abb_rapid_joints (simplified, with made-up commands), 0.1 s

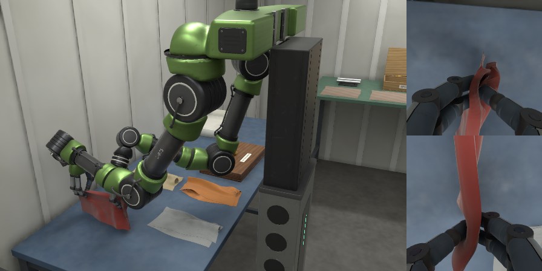R joints -35 11 104 30 -90 133, 442 99 969, 0 -1 -100, -2 -100 1, 0, tips 0 -11 145, 12 2 147, -12 2 147. L joints -6 26 82 40 -101 106, 616 95 968, 0 2 -100, -2 -100 -2, 0, tips 0 13 146, 12 -4 147, -12 -2 147. Torso joints 698. Base. Camera -304 1018 1690, 39 -84 -38, -91 -42 -1
T_ROB_R: MoveAbsJ [-35.2,11.5,104.2,30.5,-89.7,133.2], v10, fine, tool0;
T_ROB_R: g_MoveTo 0.0;
T_ROB_R: Set_thumb [0.0,-10.7,145.3];
T_ROB_R: Set_index [11.5,2.2,147.2];
T_ROB_R: Set_middle [-11.5,2.0,146.6];
T_ROB_L: MoveAbsJ [-6.4,26.4,82.1,39.6,-101.0,105.6], v10, fine, tool0;
T_ROB_L: g_MoveTo 0.0;
T_ROB_L: Set_thumb [0.0,12.6,145.7];
T_ROB_L: Set_index [11.5,-3.7,146.7];
T_ROB_L: Set_middle [-11.5,-2.1,147.0];
Set_torso [698.1];
Set_base [0.0,0.0,0.0];

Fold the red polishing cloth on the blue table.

T_ROB_R: MoveAbsJ [-33.6,11.5,106.5,31.2,-92.6,133.2], v100, fine, tool0;
T_ROB_R: Set_thumb [0.0,11.7,133.3];
T_ROB_R: Set_index [11.5,-15.6,137.8];
T_ROB_R: Set_middle [-11.5,-15.3,137.4];
T_ROB_L: MoveAbsJ [-7.7,27.8,82.1,39.5,-101.2,107.5], v100, fine, tool0;
T_ROB_L: Set_thumb [0.0,-9.7,134.1];
T_ROB_L: Set_index [11.5,13.6,137.4];
T_ROB_L: Set_middle [-11.5,16.4,137.3];
Set_base [0.1,0.0,0.0];
